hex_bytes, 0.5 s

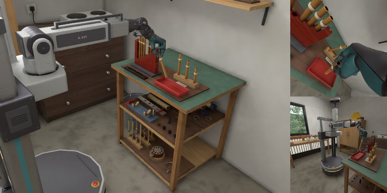R 112 622 1530, 23 93 -29, 78 1 63, 8, tips 15 35 122, 23 59 122, 6 57 122, -8 29 68, -17 28 71. Base. Camera 828, 2 52 86, 100 -4 0

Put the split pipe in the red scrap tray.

6408D4B7A80F3D780AFFF800800800800800800800800800800800800800800800800800800
